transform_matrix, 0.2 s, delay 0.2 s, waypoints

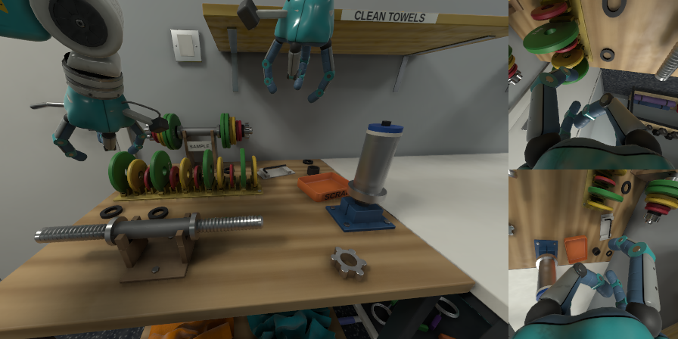R 485 -177 258, 41 -7 -91, 70 -62 36, 2, tips 0 23 85, 37 0 123, 0 38 123, -37 0 123. L 533 170 153, 41 33 -85, -75 -41 -52, 2, tips 0 -23 85, 37 0 123, 0 -38 123, -37 0 123. Base. Head -14 24. Camera 167 -23 252, 89 -22 -40, -25 -97 0
right matrix: 0.589 0.698 0.407 0.485 0.782 -0.619 -0.071 -0.177 0.203 0.360 -0.911 0.258; gripper: 0.002; thumb: 0.000 0.023 0.085; index: 0.037 0.000 0.123; middle: 0.000 0.038 0.123; ring: -0.037 0.000 0.123
left matrix: 0.522 -0.750 0.406 0.533 -0.849 -0.411 0.333 0.170 -0.083 -0.519 -0.851 0.153; gripper: 0.002; thumb: 0.000 -0.023 0.085; index: 0.037 0.000 0.123; middle: 0.000 -0.038 0.123; ring: -0.037 0.000 0.123
base: 0.000 0.000 0.000
head: -0.248 0.415

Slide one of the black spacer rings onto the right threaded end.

right matrix: 0.592 0.696 0.407 0.485 0.779 -0.623 -0.068 -0.176 0.206 0.357 -0.911 0.258; middle: 0.000 0.039 0.123
left matrix: 0.443 -0.796 0.412 0.521 -0.896 -0.389 0.213 0.115 -0.010 -0.464 -0.886 0.105; thumb: 0.000 -0.023 0.084
